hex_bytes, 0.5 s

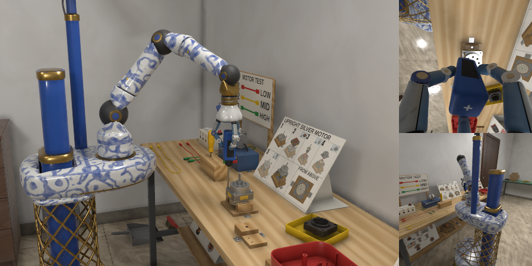R 108 415 1445, 1 100 1, 99 -1 -15, 41, tips 0 -26 145, 28 17 146, -26 9 145. Base. Camera 656, 0 25 97, 100 0 0

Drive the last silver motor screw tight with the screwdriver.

7FF8057B680D81736ED0480080080081F7B87FF82A84F804800800800
